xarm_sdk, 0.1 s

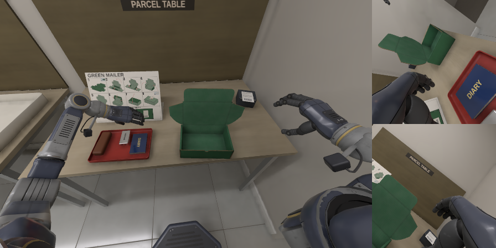R 383 -345 1150, 64 10 -76, 75 13 65, 75, tips 15 2 124, 21 92 125, 4 92 125, -12 92 122, -27 93 107. L 607 218 950, 44 -11 -89, 13 99 -6, 86, tips 15 4 124, 21 -97 125, 4 -97 125, -12 -98 122, -27 -96 106. Base. Head -6 47. Camera 115 -2 1448, 67 -8 -73, -11 -99 1
right.set_servo_cartesian([382.8, -345.2, 1150.5, 139.7, 0.2, 99.6])
right.set_gripper_position(660)
right.move_thumb(14.8, 2.3, 124.3)
right.move_index(20.9, 92.0, 125.3)
right.move_middle(4.1, 91.8, 125.0)
right.move_ring(-12.4, 92.4, 122.1)
right.move_little(-27.2, 93.2, 107.5)
left.set_servo_cartesian([607.2, 217.7, 949.5, -176.3, 26.7, 174.0])
left.set_gripper_position(763)
left.move_thumb(14.6, 3.9, 124.4)
left.move_index(20.7, -97.4, 125.4)
left.move_middle(4.2, -97.3, 125.4)
left.move_ring(-12.4, -97.9, 122.0)
left.move_little(-27.4, -96.4, 106.4)
base.move(0.0, 0.0, 0.0)
head.move(-6.4, 47.0)

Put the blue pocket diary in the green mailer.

right.set_servo_cartesian([381.4, -349.0, 1149.7, 139.6, -0.1, 99.6])
right.set_gripper_position(663)
right.move_thumb(15.0, 2.6, 124.3)
right.move_index(21.1, 91.6, 125.4)
right.move_middle(4.1, 91.5, 125.0)
right.move_ring(-12.4, 92.5, 122.1)
right.move_little(-27.5, 92.7, 107.8)
left.set_servo_cartesian([605.9, 214.5, 950.9, -176.5, 26.8, 173.9])
left.set_gripper_position(762)
left.move_thumb(14.7, 2.9, 124.3)
left.move_index(20.6, -97.1, 125.4)
left.move_middle(4.2, -96.8, 125.4)
left.move_ring(-12.3, -97.6, 122.0)
left.move_little(-27.8, -97.9, 105.7)
base.move(1.3, 2.9, 0.0)
